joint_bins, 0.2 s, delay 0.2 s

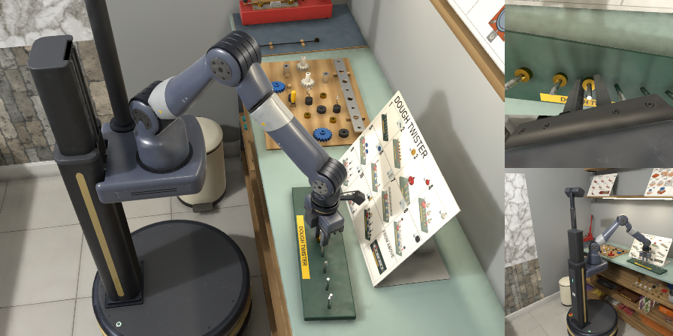R joints 41 52 76 0 53 -60, 450 -337 34, 0 0 -100, 33 -94 0, 21. Torso joints 503. Base. Camera 192 -1176 1162, 7 70 -71, 99 -12 -2

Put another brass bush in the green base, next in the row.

128 128 128 128 128 128 39 128 128 128 128
